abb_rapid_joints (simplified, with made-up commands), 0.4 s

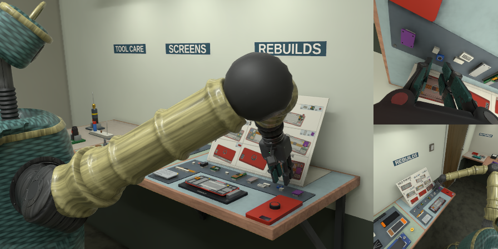R joints 145 52 32 114 -81 -49 38, 751 -318 41, 42 9 -90, -21 98 0, 25. Torso joints 444. Camera -222 -1063 494, 61 76 -23, 77 -63 -4
MoveAbsJ [144.7,51.5,32.3,114.1,-80.7,-48.8,37.6], v10, fine, tool0;
g_MoveTo 25.5;
Set_torso [443.7];

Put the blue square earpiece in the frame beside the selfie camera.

MoveAbsJ [144.4,51.2,32.0,114.3,-81.0,-48.6,37.9], v10, fine, tool0;
